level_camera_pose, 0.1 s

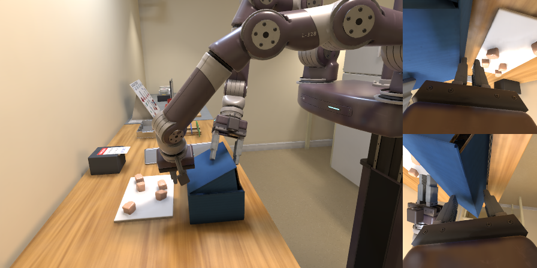R 57 288 684, -21 82 -53, 95 29 8, 60. L -76 338 673, 1 84 54, -99 7 -9, 16. Base. Camera 423, -1 29 96, 100 4 0
R514572421479582447595529508060 L481585418501584554401507491016 B500500500

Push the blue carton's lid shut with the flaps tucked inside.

R515572421492585448599514508060
